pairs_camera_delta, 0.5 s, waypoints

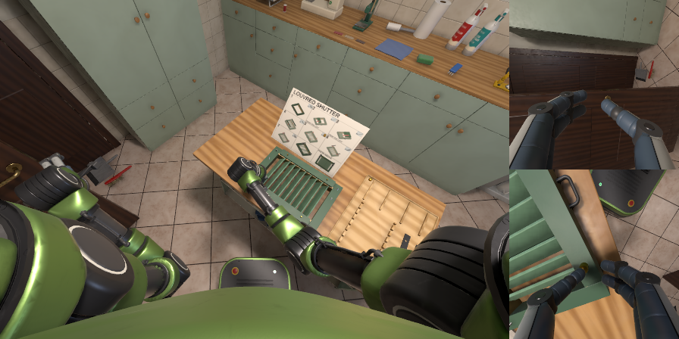R 10 78 931, 1 49 87, -85 46 -25, 22, tips 0 -22 148, 12 18 147, -12 18 146. L -583 -13 592, -71 -44 55, 16 66 74, 20, tips 0 19 146, 12 -18 147, -12 -18 147. Base. Camera 930, 0 -49 -87

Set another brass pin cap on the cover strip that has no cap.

R: position x=+195 y=-28 z=-1 rotation rx=+4.6 ry=-4.7 rz=+7.6 grip=-2 thumb thumb_x=+0 thumb_y=+1 thumb_z=-2 index index_x=+0 index_y=+0 index_z=+0 middle middle_x=+0 middle_y=+0 middle_z=-1 | L: position x=+2 y=+0 z=-1 grip=-1 thumb thumb_x=+0 thumb_y=+0 thumb_z=+0 index index_x=+0 index_y=+0 index_z=+0 middle middle_x=+0 middle_y=+0 middle_z=+0 | base forward=+0 left=+0 turn_left=+0.0
